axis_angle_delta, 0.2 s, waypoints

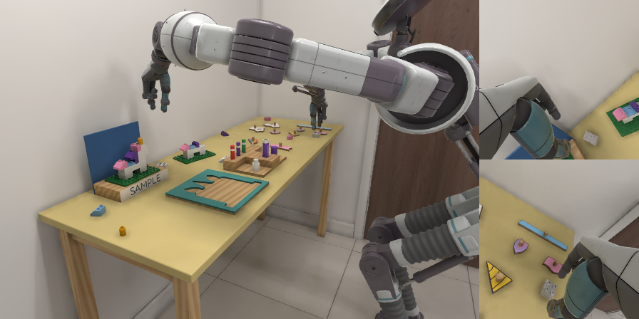R 530 -377 68, 0 1 -100, -12 -99 -1, 28, tips 22 24 153, 22 92 155, 9 54 92. L 899 349 256, 0 1 -100, -98 18 0, 26, tips 21 -26 153, 22 -90 155, 9 -54 93. Base. Camera 91 1189 461, 46 -82 -34, -87 -49 -1

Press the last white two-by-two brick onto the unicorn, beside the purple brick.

right position: -0.3 -0.5 -1.4; rotation: -0.42 0.57 -0.71 0.7; gripper: 2.9; thumb: 0.0 0.0 0.1; index: 0.0 0.0 0.0; middle: 0.0 0.0 0.0
left position: 0.1 0.1 -0.1; rotation: 0.80 0.18 -0.57 0.2; thumb: 0.0 0.0 0.0; index: -0.1 0.0 0.0; middle: 0.0 0.0 0.0
base: 0.0 0.0 0.0
